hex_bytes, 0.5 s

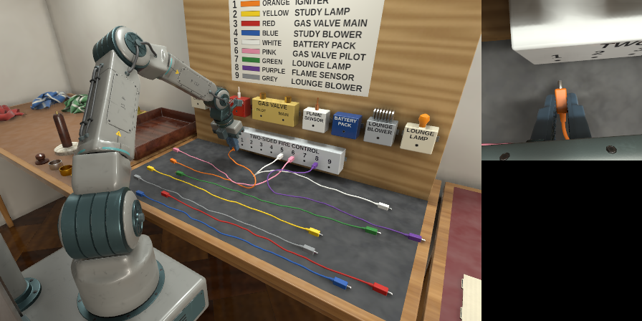R -38 461 1015, 22 93 30, 82 -1 -58, 12. Base. Camera 528, -1 46 89, 100 3 0

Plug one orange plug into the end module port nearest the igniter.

80F7E6820800800800FFF800800800
